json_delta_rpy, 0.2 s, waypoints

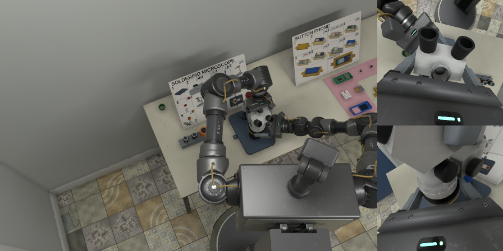R 511 22 122, 20 90 -38, 98 -21 1, 86. L 513 28 228, -30 -12 -95, -38 93 0, 98. Base. Camera -236 277 1704, 43 6 -90, 1 -100 -6

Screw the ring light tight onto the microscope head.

{"right": {"position": {"x": -0.5, "y": 0.1, "z": -0.2}, "rotation": {"roll": 0.0, "pitch": 0.0, "yaw": -3.7}, "grip": 0.89}, "left": {"position": {"x": -0.5, "y": 0.3, "z": 3.7}, "rotation": {"roll": 0.4, "pitch": 0.9, "yaw": 0.0}, "grip": 0.77}, "base": {"forward": 0.1, "left": 0.0, "turn_left": 0.0}}
